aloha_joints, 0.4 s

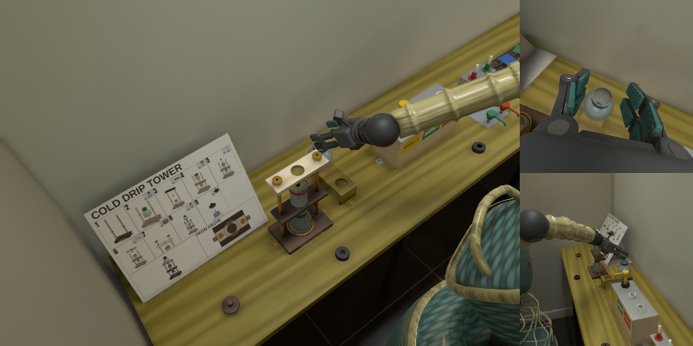R joints 131 38 52 123 52 41 86, 761 -40 969, 73 33 -60, 40 -92 -1, 63. Torso joints 481. Camera -28 366 1885, 62 -14 -77, -35 -93 -10
[2.293, 0.658, 0.900, 2.154, 0.909, 0.713, 1.497, 0.56, 0.481]

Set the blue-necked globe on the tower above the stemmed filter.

[2.253, 0.671, 0.907, 2.158, 0.822, 0.716, 1.530, 0.56, 0.481]
